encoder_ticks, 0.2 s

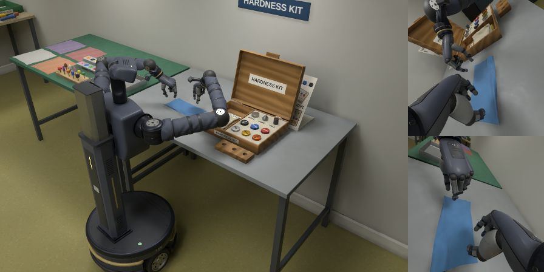R joints 94 34 -76 91 105 -69 -3, 539 -39 75, -13 10 -99, 46 89 3, 22, tips 15 22 125, 15 72 126, 7 44 74, -10 40 66, -22 39 60. L joints 114 53 -95 120 97 -57 7, 467 108 77, 14 4 -99, -48 88 -3, 21, tips 15 -21 124, 15 -72 125, 6 -44 74, -10 -41 66, -22 -39 60. Torso joints 448. Base. Camera -859 -1468 1123, 60 59 -55, 69 -72 -1
3117,2439,1188,3080,3244,1265,2013,22,15,22,125,15,72,126,7,44,74,-10,40,66,-22,39,60,3350,2651,962,3416,3154,1400,2125,21,15,-21,124,15,-72,125,6,-44,74,-10,-41,66,-22,-39,60,448,0,0,2048

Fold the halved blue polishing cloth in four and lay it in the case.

3113,2391,1188,3012,3294,1235,1908,21,15,21,124,15,72,125,7,44,74,-10,40,65,-21,39,59,3328,2627,976,3394,3187,1411,2034,21,15,-21,124,15,-73,125,6,-44,74,-10,-41,66,-22,-39,60,448,0,0,2048
